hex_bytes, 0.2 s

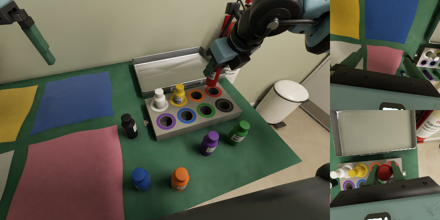R 148 269 367, -17 91 39, 91 -1 42, 35. L -303 167 258, 0 100 0, 98 0 21, 110. Base. Head -12 52. Camera 389, 0 79 62, 100 0 0

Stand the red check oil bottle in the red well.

74A8948458047F4819C92800800800800800800000800800800800800
